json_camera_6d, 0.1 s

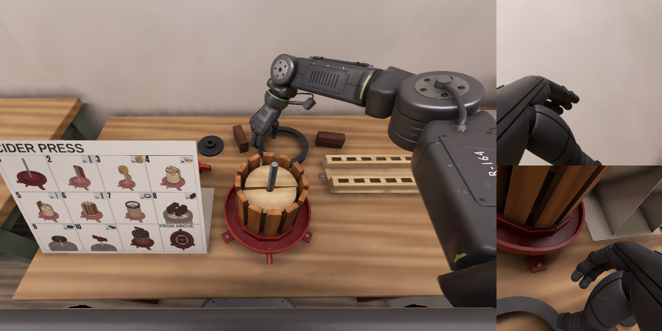R 56 -72 636, 15 48 87, -78 60 -20, 38, tips 12 14 105, 20 64 105, 6 65 105, -9 34 55, -19 34 49. L -404 -169 321, 26 0 96, -34 94 9, 81, tips 13 10 103, 18 -89 104, 3 -90 105, -11 -90 102, -24 -88 86. Base. Head 0 54. Camera 584, 0 -58 -82
{"right": {"position": [0.056, -0.072, 0.636], "rotation": [0.614, 0.643, -0.457, -0.775, 0.600, -0.197], "gripper": 0.038, "thumb": [0.012, 0.014, 0.105], "index": [0.020, 0.064, 0.105], "middle": [0.006, 0.065, 0.105], "ring": [-0.009, 0.034, 0.055], "little": [-0.019, 0.034, 0.049]}, "left": {"position": [-0.404, -0.169, 0.321], "rotation": [0.904, 0.348, -0.249, -0.337, 0.937, 0.088], "gripper": 0.081, "thumb": [0.013, 0.010, 0.103], "index": [0.018, -0.089, 0.104], "middle": [0.003, -0.090, 0.105], "ring": [-0.011, -0.090, 0.102], "little": [-0.024, -0.088, 0.086]}, "base": [0.000, 0.000, 0.000], "head": [-0.002, 0.950]}

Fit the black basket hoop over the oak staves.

{"right": {"position": [0.066, -0.054, 0.674], "rotation": [0.707, 0.578, -0.408, -0.687, 0.699, -0.199], "gripper": 0.037, "thumb": [0.012, 0.014, 0.105], "index": [0.020, 0.064, 0.105], "middle": [0.006, 0.065, 0.105], "ring": [-0.009, 0.034, 0.055], "little": [-0.018, 0.034, 0.048]}, "left": {"position": [-0.404, -0.169, 0.322], "rotation": [0.904, 0.348, -0.250, -0.337, 0.937, 0.088], "gripper": 0.081, "thumb": [0.013, 0.010, 0.103], "index": [0.018, -0.089, 0.104], "middle": [0.003, -0.089, 0.105], "ring": [-0.011, -0.090, 0.102], "little": [-0.024, -0.088, 0.086]}, "base": [0.000, 0.000, 0.000], "head": [-0.001, 0.950]}
